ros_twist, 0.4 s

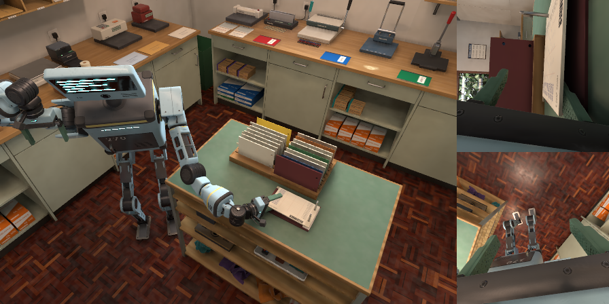R 382 -202 434, 0 0 -100, 0 -100 0, 110. L 520 678 60, -33 94 -12, -9 -15 -98, 76. Base. Camera 1313 334 1166, -72 11 -69, 15 99 0

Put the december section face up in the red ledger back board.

right_twist: {linear: {x: 0.000, y: 0.000, z: 0.000}, angular: {x: 0.00, y: 0.00, z: 0.00}}
right_gripper: {position: 0.110}
left_twist: {linear: {x: 0.054, y: -0.155, z: 0.005}, angular: {x: -0.01, y: -0.01, z: 0.00}}
left_gripper: {position: 0.076}
cmd_vel: {linear: {x: 0.000, y: 0.000}, angular: {z: 0.000}}
